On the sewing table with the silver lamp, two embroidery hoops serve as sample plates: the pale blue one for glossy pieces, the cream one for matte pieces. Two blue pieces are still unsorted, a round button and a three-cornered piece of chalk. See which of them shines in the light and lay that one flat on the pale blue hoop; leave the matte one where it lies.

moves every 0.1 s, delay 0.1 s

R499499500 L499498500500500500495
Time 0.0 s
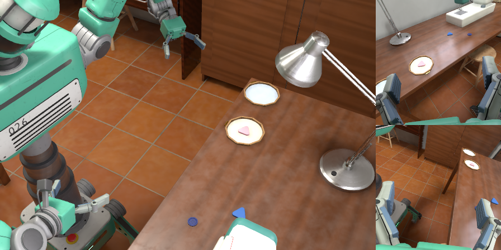C546 R434704397535537586593495464116e356623340 L500700532541535416412492454116e469604544

L501502494e508503495
L505509485500500500486e519509487
L509517474e533517475
L512522466500500500476e535520473
L514525460e528519481
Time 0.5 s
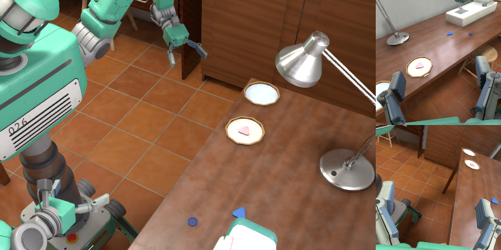C546 R434704397535537586593495464116e357623340 L503707522541535415412492454092e480610535

L514527457500500499491e522517489
L513527454e520517490
R498498500 L512526452500500500490e520518488
L510524450e519518486
L509523449501500500490e519518482
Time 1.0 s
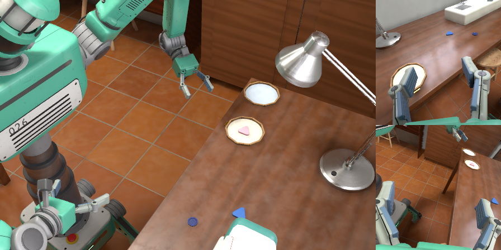C546 R434704397535537586593495464116e356623340 L510721498541534415411492454073e491619529

L506521448503500500500e514514473
L504519447507502501490e507508461
L501516446510504503500e497499451
L498513444513505503495e487493444
L494510444514506503500e477488442
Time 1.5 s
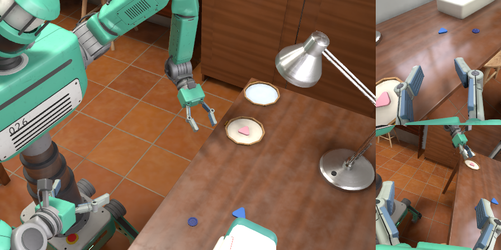C546 R434704397535537586593495464116e356623340 L512732470536546419410495458048e492622509

L490506444516507504500e467485442
L487502445516507504500
L484499445516507504500
L483499446516507504500
L484501446516506504500
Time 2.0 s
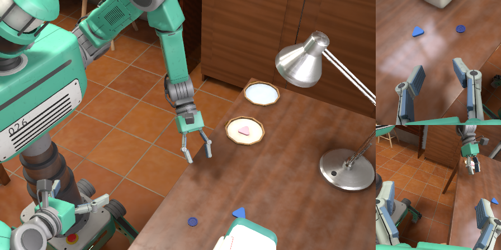C546 R434704397535537586593495464116e356623340 L505734441522570432405499469048e473614484

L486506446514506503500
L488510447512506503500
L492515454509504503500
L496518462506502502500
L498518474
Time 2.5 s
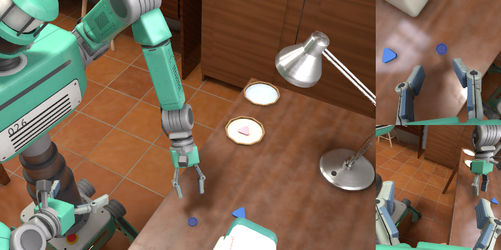C546 R434704397535537586593495464116e356623340 L500741415513583446403500476048e469619473

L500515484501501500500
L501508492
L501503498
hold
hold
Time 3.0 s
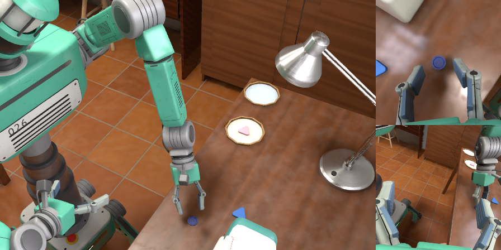C546 R434704397535537586593495464116e356623340 L500746410513583446403500477049e470624469

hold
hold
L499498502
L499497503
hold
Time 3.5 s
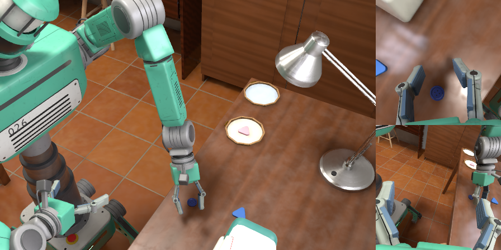C546 R434704397535537586593495464116e356623340 L500746410513583446403500477049e470624469

hold
hold
L500498510
L500498519
L500499528
L501502531
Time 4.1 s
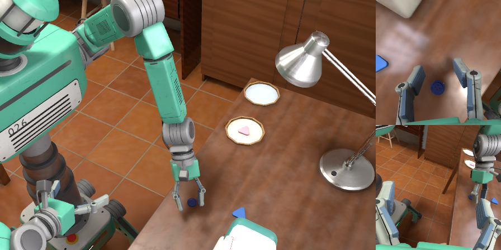C546 R434704397535537586593495464116e356623340 L500745415513583446403500477048e469622471

L502509522
L503517509
L503519500
L502516496
L501510497
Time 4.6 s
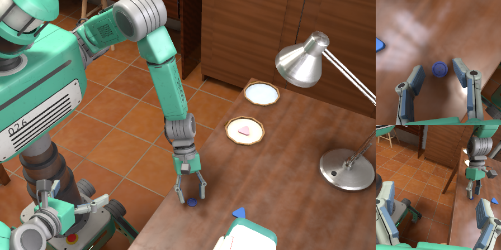C546 R434704397535537586593495464116e356623340 L501752421512583446403500477049e471627467

L499505499
L500501500
hold
hold
L499500501500500500460
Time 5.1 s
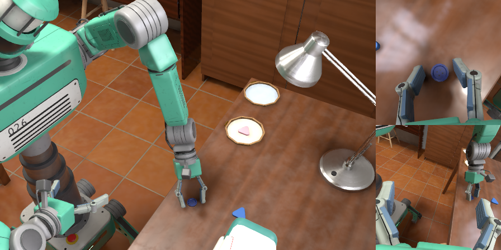C546 R434704397535537586593495464116e356623340 L501754420513583446403500477048e472629466

L499499501500500500490
L499499501500500500490
L499499501500500499490
hold
L501500501500500500462
hold
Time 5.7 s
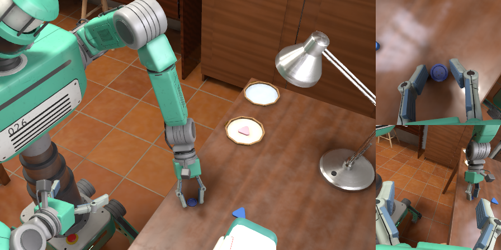C546 R434704397535537586593495464116e356623340 L501754420513583446403500477035e471629466

hold
hold
hold
L502492505500499500500
L504485509500497500500
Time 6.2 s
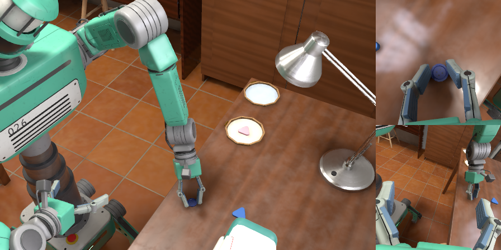C546 R434704397535537586593495464116e356623340 L501754420513583446403500477028e472628467

L510480519499495500500
L516480529500493500500
L523483539500490500500
L527488546500487500500
L529494549500486500500
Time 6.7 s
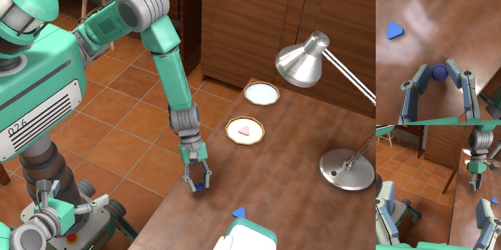C546 R434704397535537586593495464116e356623340 L510746434519583448406500465028e474620478

L530497549500485499500
L529499549500483499500
L529500549500482499500
L529500550500482500500
L529500551500481500500
